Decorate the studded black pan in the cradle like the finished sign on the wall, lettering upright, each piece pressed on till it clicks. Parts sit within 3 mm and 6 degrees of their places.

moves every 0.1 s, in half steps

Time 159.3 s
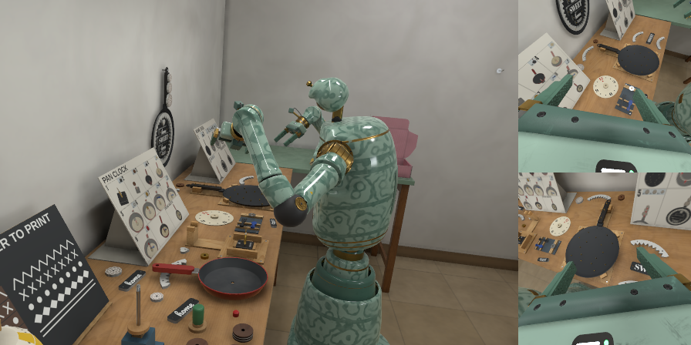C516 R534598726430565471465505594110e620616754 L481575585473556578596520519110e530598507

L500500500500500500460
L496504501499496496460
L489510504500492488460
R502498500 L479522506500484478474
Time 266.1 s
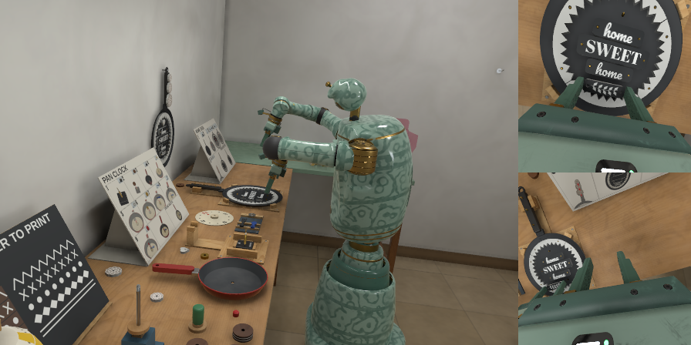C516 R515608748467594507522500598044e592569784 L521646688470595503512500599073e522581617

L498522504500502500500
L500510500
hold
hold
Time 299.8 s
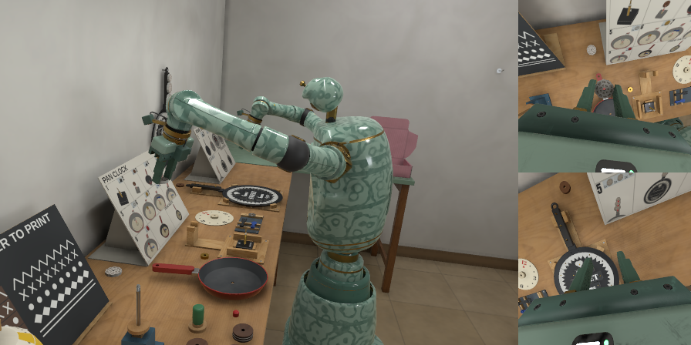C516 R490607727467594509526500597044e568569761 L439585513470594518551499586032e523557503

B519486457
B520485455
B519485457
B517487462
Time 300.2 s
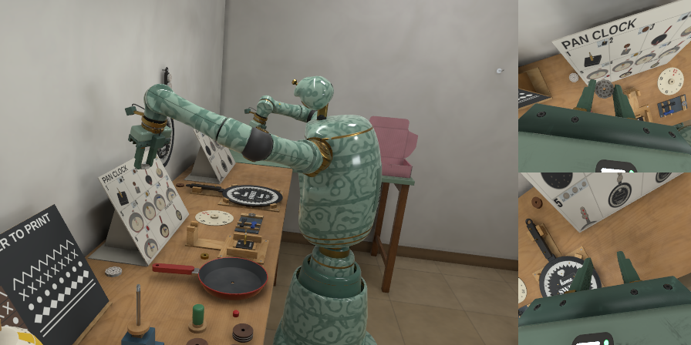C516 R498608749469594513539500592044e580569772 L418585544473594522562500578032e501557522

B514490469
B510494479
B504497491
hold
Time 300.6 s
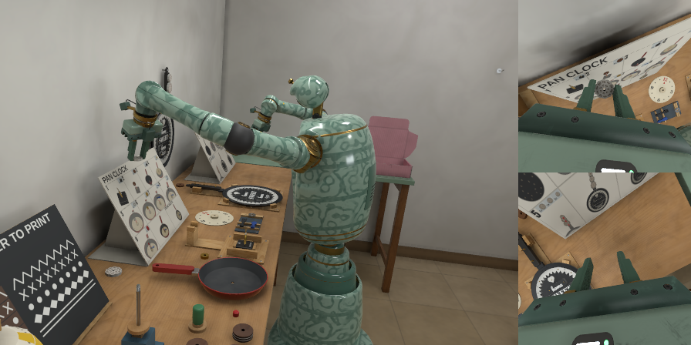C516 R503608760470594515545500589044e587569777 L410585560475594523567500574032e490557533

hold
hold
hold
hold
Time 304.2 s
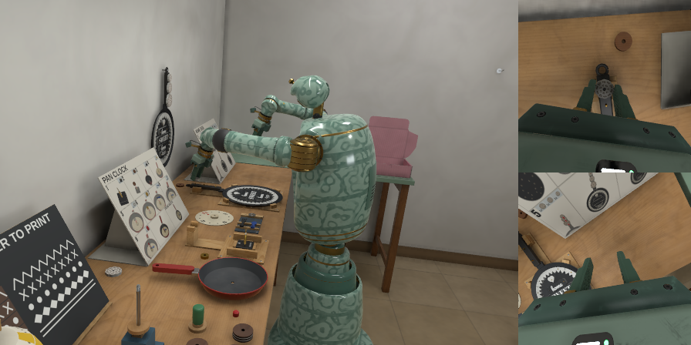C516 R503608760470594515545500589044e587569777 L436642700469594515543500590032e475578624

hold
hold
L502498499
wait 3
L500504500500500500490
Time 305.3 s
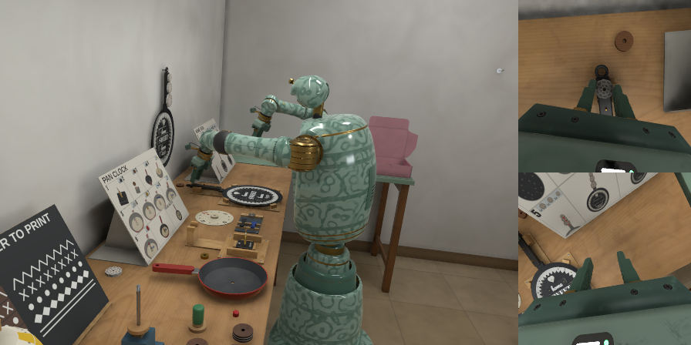C516 R503608760470594515545500589044e587569777 L436645700469594515543500590032e475580624

L502508499
L500510500
L500508500
L501504497
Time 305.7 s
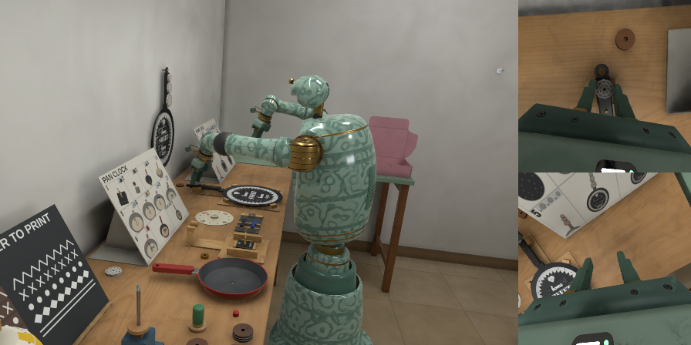C516 R503608760470594515545500589044e587569777 L436647700469594515543500590032e476582625

hold
L500500500
hold
hold
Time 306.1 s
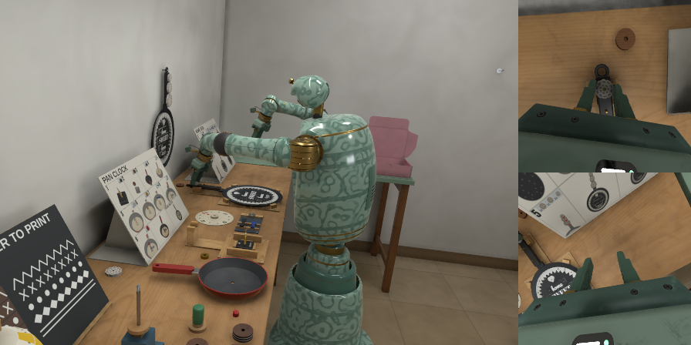C516 R503608760470594515545500589044e587569777 L436647700469594515543500590032e476582625

hold
L500504500
L500510500
L498516501
L498520501
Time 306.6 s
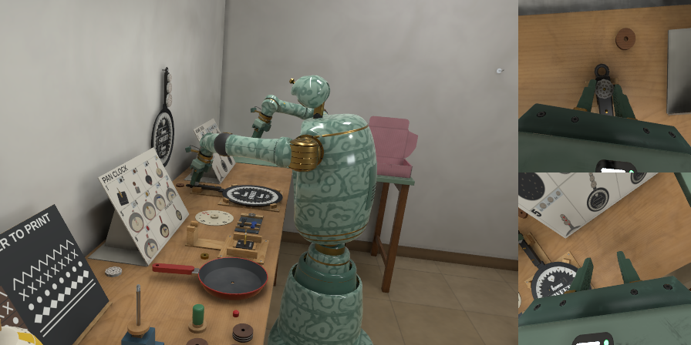C516 R504607759469594515545500589044e587569777 L436648700469594515543500590032e476582625

L496520501
hold
L498510501
L499500498
L499496498
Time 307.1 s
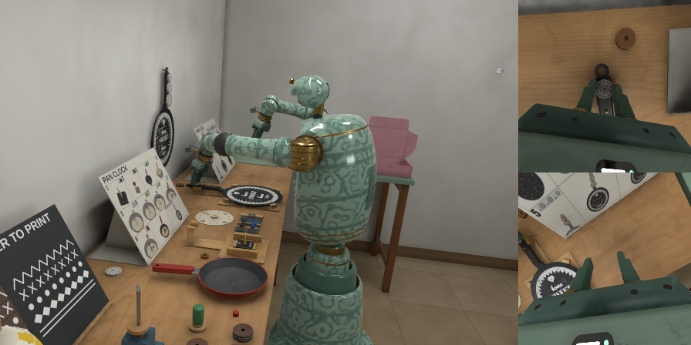C516 R503608760470594515545500589044e587569777 L436648700469594515543500590032e476582625

L500494500
L500494500
hold
hold
L500494500500500500531
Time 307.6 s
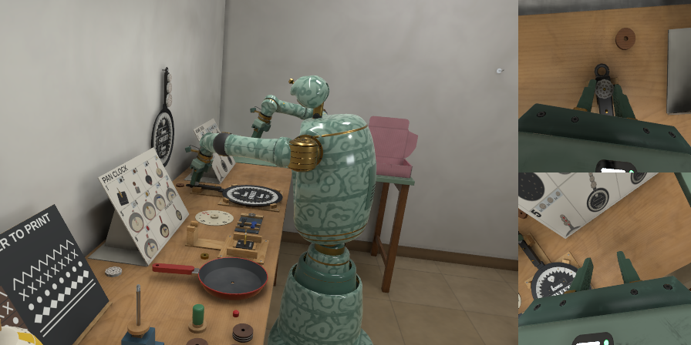C516 R503608760470594515545500589044e587569777 L436647700469594515543500590032e476582625

hold
hold
hold
L501492497
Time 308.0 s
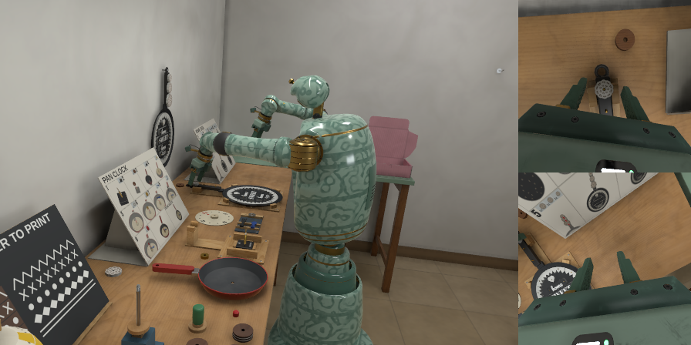C516 R503608760470594515545500589044e587569777 L436647700469594515543500590063e476581625

L501478497
L502468476
L502466440501500502500
L504472411
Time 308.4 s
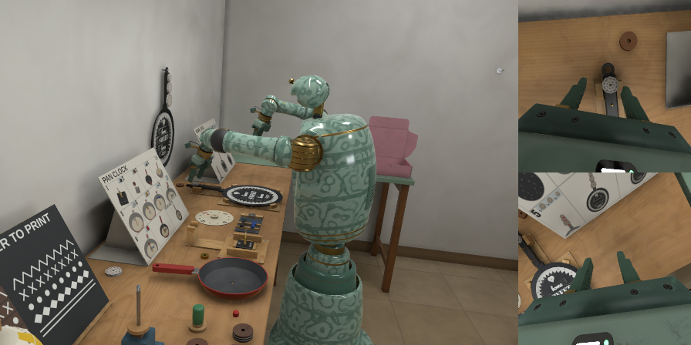C516 R503608760470594515545500589044e587569777 L436641694468594515543500590063e472577617

L508480397501500502500
L512484392
L515484393
L515484393500500500500
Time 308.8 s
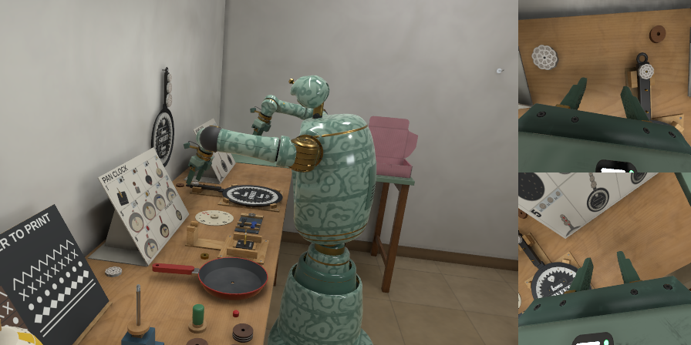C516 R503608760470594515545500589044e587569777 L438637672467593516543500590063e466571593

L517484392
L517484394500500500500
L513484393
L510488390498500501500
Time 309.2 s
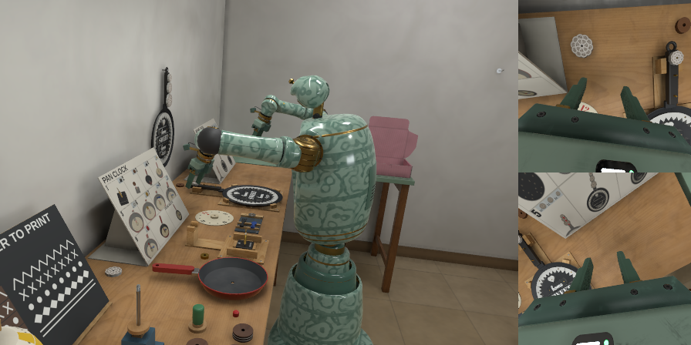C516 R503608760470594515545500589044e587569777 L441633649466593517543499590063e468568569

L505490390
L499492392501500502500
L496494393
L493498392e556504408
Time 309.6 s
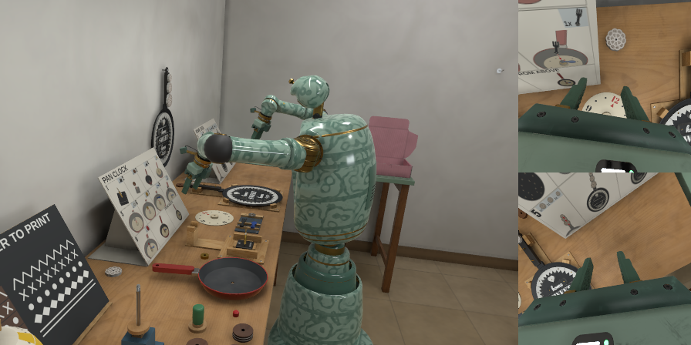C516 R503608759470594515545500589044e587569777 L442632625465592518544499590063e477569546

L491498393
L489498393498500501500
L488500394
L487500392501498502500
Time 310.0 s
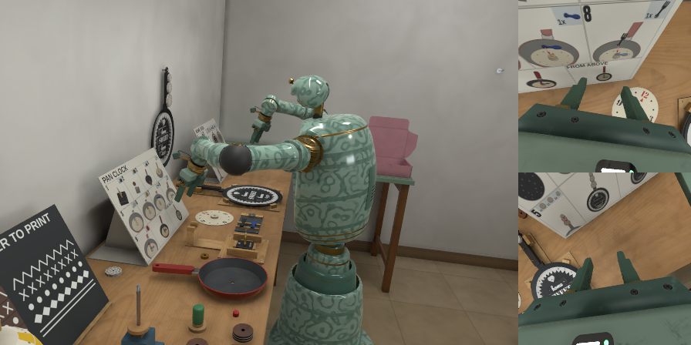C516 R503608759470594515545500589044e587569777 L439631601465592517544500590063e492572528

L488500394
L486498395
L484498395498500501500
L483500393
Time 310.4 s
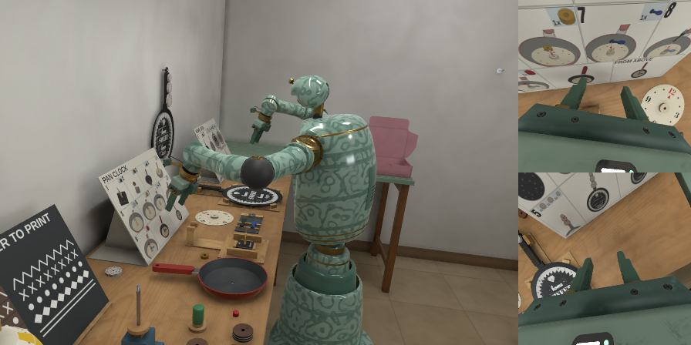C516 R503608759470594515545500589044e587569777 L436631578464591518543500590063e507578517

L486502395501500502500
L484500395
L483500393e538516488
L482500396e529516492
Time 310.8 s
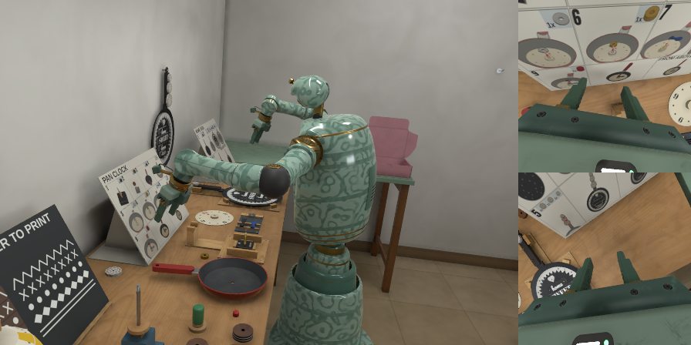C516 R503608759470594515545500589044e587569777 L432632555463591518543499590063e518581513

L482500396499500503500e523514494
L484500395
L486500395501500502500
L482502396
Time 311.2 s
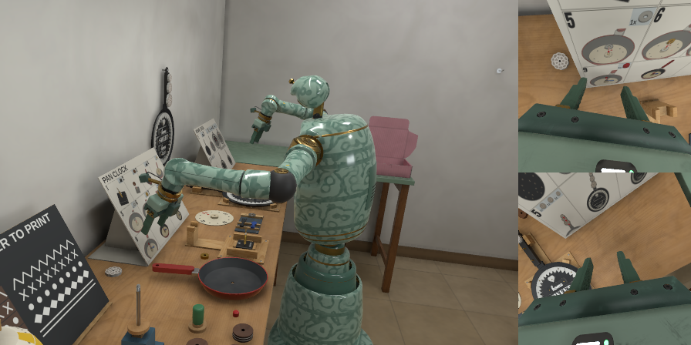C516 R503608759470594515545500589044e587569777 L429632534462591519543500590063e521583512

L478504397
L466508404501500502500
L448518414
L434528434501500502500
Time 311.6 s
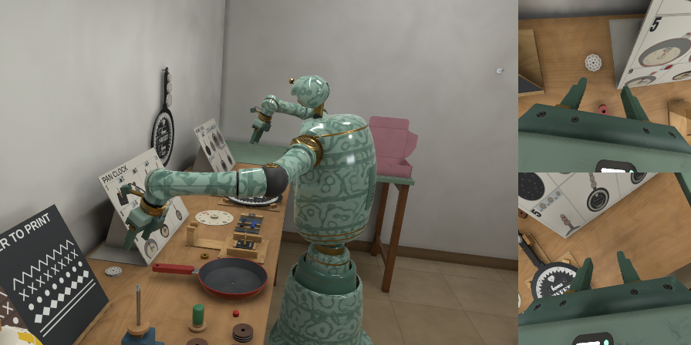C516 R503608759470594515545500589044e587569777 L421634510461590520544499590063e513580515

L427536462
L433542490499498503500
L449550518
L468548524499500503500
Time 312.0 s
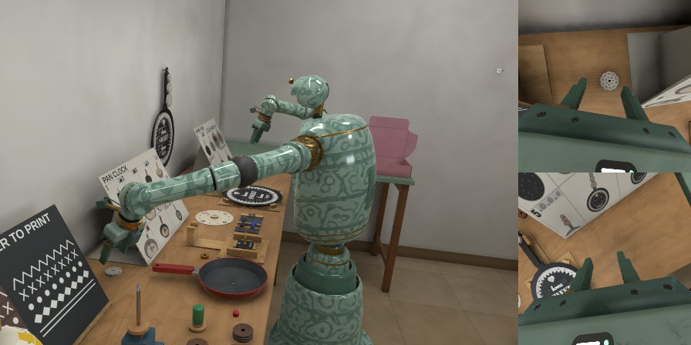C516 R503608759470594515545500589044e587569777 L408643506460589520543499590063e493580527

L484536514
L495522504
hold
hold
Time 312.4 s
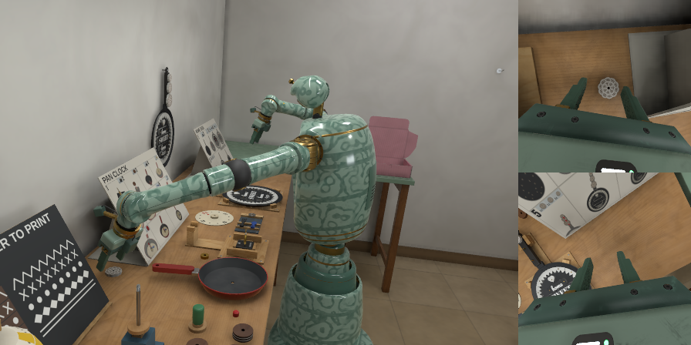C516 R503608759470594515545500589044e587569777 L405649508459589520543500590063e490583530

hold
hold
hold
L503508508
L505516515500498500500
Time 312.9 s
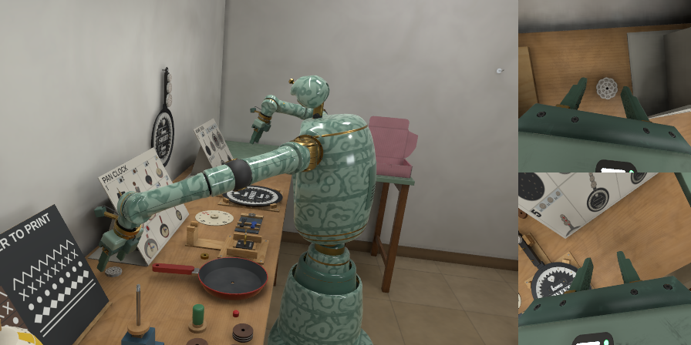C516 R503608759470594515545500589044e587569777 L406650509459589520543500590063e491583529

L507526513
L505530509
L501526504
L501518502
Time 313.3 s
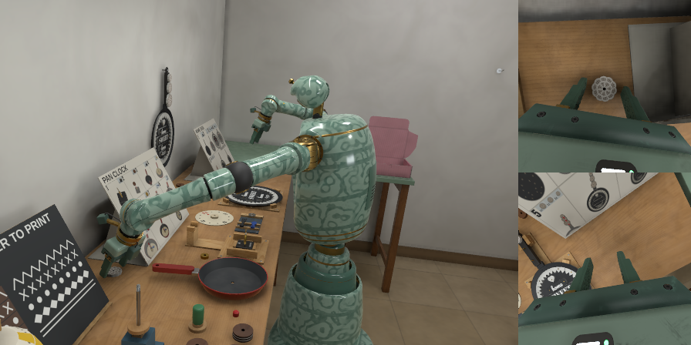C516 R503608759470594515545500589044e587569777 L406656511459589519543500591063e492584529

hold
hold
hold
L500500500500500500476
hold
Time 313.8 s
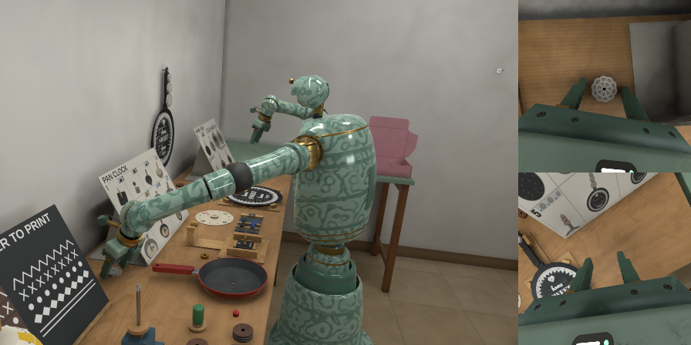C516 R503608759470594515545500589044e587569777 L406656511459589519542500591061e491585529

hold
hold
L502498499
L502490499
L502476499
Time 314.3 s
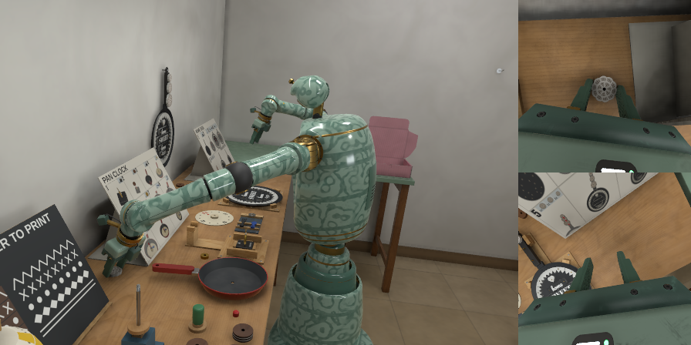C516 R503608759470594515545500589044e587569777 L406656511459589519542500591043e492585529

L511456496
L524438489
L543428483
L560430485
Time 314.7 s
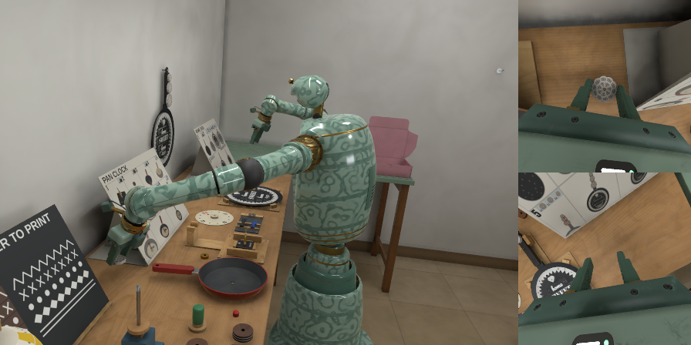C516 R503608759470594515545500589044e587569777 L411644509459589519542500591043e501579521

L575444509500500500500
L580458539e606526458
L569470567500500500500e585532472
L553484587e556522484
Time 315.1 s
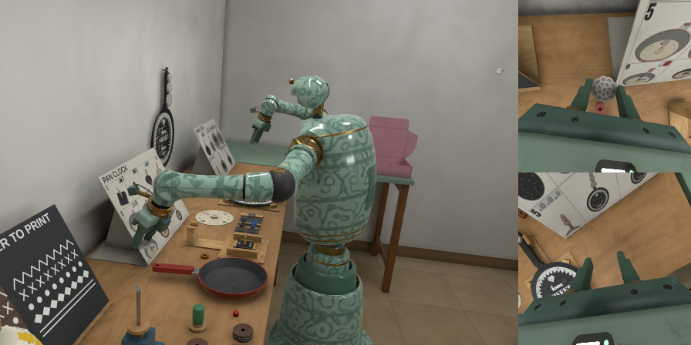C516 R503608759470594515545500589044e587569777 L427634516458589519542501591043e522583512

L538492599e533510492
L527498605e512504498
L520500610e498500501
L518500610e488496502
